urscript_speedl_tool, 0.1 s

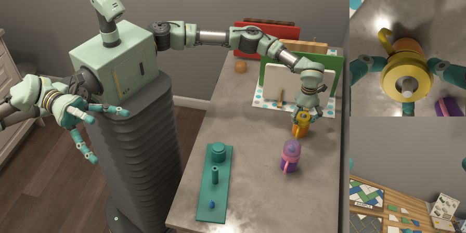R -236 662 616, 82 14 -56, -54 -12 -83, 142, tips 0 -82 147, 71 41 147, -71 41 147. L 436 1160 1087, 1 100 -1, 87 -2 -50, 59, tips 0 36 146, 33 -18 145, -34 -18 145. Base. Camera 1259, -6 71 70, 100 9 0

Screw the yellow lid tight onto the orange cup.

speedl(in_tool([0.000, 0.000, 0.000, 0.00, 0.00, 0.00]), a=5) # right
rq_move(0) # right
set_thumb([0.000, 0.000, 0.000]) # right
set_index([0.000, 0.000, 0.000]) # right
set_middle([0.000, 0.000, 0.000]) # right
speedl(in_tool([-0.005, 0.003, 0.001, 0.00, 0.00, 1.64]), a=5) # left
rq_move(176) # left
set_thumb([0.000, 0.000, 0.000]) # left
set_index([0.000, 0.000, 0.000]) # left
set_middle([0.000, 0.000, 0.000]) # left
set_base([0.000, 0.000, 0.00])
